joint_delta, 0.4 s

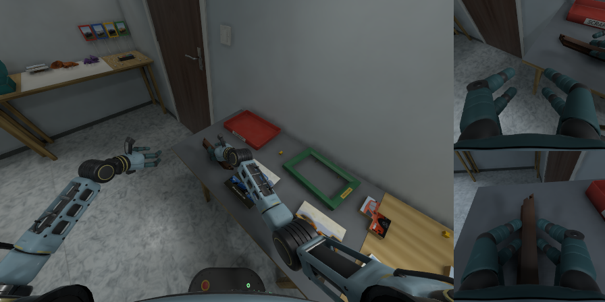R joints 26 -11 -22 67 18 -40 70, 642 62 35, 67 51 -54, 60 -80 0, 22, tips 19 -19 131, 19 19 131, -19 19 131, -19 -20 131. L joints -3 48 -1 107 56 -42 80, 562 325 91, 78 -28 -56, -34 -94 0, 43, tips 19 30 131, 19 -30 131, -19 -30 131, -19 30 131. Torso joints 693. Base. Head 0 48. Camera 132 2 592, 67 0 -74, 0 -100 0

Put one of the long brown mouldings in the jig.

R500500500500500500500486t500508500i500492500m500500499r500499500 L500500500500500500500501t500500500i500499500m500499500r500501500 B500500500 E501500
